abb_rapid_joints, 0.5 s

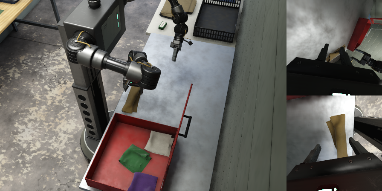R joints 83 3 -118 132 -71 -24 118, 277 -84 148, -2 4 -100, -99 -14 2, 92. L joints 73 62 -118 100 -18 26 -51, 423 283 133, 3 -76 -64, 2 -64 77, 37. Torso joints 939. Base. Camera 798 -1168 1545, -25 59 -77, 93 36 -3
T_ROB_R: MoveAbsJ [82.5,2.9,-118.0,132.1,-70.6,-24.4,118.5], vmax, fine, tool0;
T_ROB_R: g_MoveTo 91.7;
T_ROB_L: MoveAbsJ [72.5,62.3,-118.0,100.0,-17.7,25.5,-50.9], vmax, fine, tool0;
T_ROB_L: g_MoveTo 37.1;
Set_torso [938.9];
Set_base [0.0,0.0,0.0];

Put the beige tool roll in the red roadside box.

T_ROB_R: MoveAbsJ [75.3,-11.2,-123.6,120.5,-69.0,-27.8,126.1], vmax, fine, tool0;
Set_base [0.2,0.0,0.0];
